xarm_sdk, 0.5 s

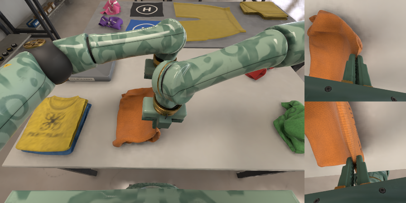R 335 -17 111, 0 14 -99, -1 -99 -14, 7. L 483 -18 114, 0 14 -99, 1 -99 -14, 3. Base. Head 0 56. Camera 157 0 511, 56 0 -83, 0 -100 0
right.set_servo_cartesian([334.9, -16.5, 111.5, -172.0, -0.1, -0.4])
right.set_gripper_position(56)
left.set_servo_cartesian([483.3, -17.8, 114.4, -172.0, 0.1, 0.3])
left.set_gripper_position(23)
base.move(0.0, 0.0, 0.0)
head.move(-0.1, 56.0)

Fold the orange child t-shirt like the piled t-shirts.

right.set_servo_cartesian([335.9, -48.2, 81.9, -170.7, -0.6, -0.3])
right.set_gripper_position(62)
left.set_servo_cartesian([483.3, -48.6, 84.6, -171.0, -0.1, 0.4])
left.set_gripper_position(12)
base.move(0.1, -0.2, 0.0)
head.move(-0.1, 56.1)
